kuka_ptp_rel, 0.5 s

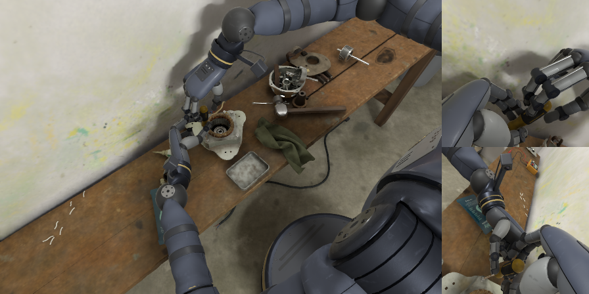R joints 83 8 -87 78 90 -55 -15, 532 134 193, 3 -1 -100, 15 99 0, 33, tips 15 23 124, 24 71 126, 7 71 125, -10 40 66, -22 39 60. L joints 10 42 -26 95 135 -27 -8, 537 143 149, 6 -100 -7, -100 -5 -3, 14, tips 15 -32 124, 24 -60 125, 6 -61 125, -10 -43 56, -22 -42 51. Torso joints 624. Base. Camera 137 405 783, 41 -33 -85, -66 -75 -3

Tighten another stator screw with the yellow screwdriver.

R: PTP_REL {A1 0.03, A2 -15.70, A3 4.36, A4 -33.53, A5 20.54, A6 -27.92, A7 -60.96}
R: GRIP(33.1)
L: PTP_REL {A1 -0.18, A2 -0.33, A3 0.16, A4 -0.35, A5 0.01, A6 -0.27, A7 -0.42}
L: GRIP(0.0)
SET_torso({t1 2.7})
